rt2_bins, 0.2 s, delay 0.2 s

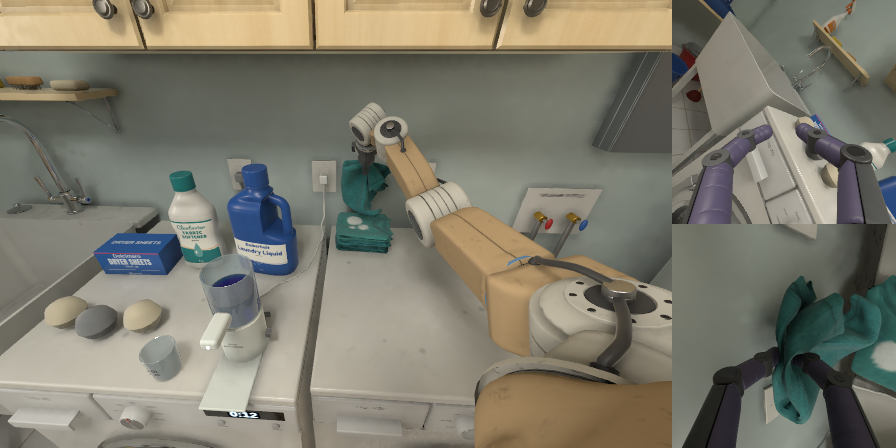R 592 -692 222, 48 -59 -65, -41 51 -76, 2, tips 0 -9 147, 0 9 147. L 527 254 77, 99 -15 -8, -2 -58 81, 24, tips 0 21 146, 0 -20 146. Base. Head -45 31. Camera 89 -65 499, 60 -60 -52, -70 -71 0

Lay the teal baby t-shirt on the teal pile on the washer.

0 128 128 118 127 126 127 255 128 128 128 128 128 128 128 128 128 128 128 128 206 128 128 128 128 128 128 128 128 128 128 128
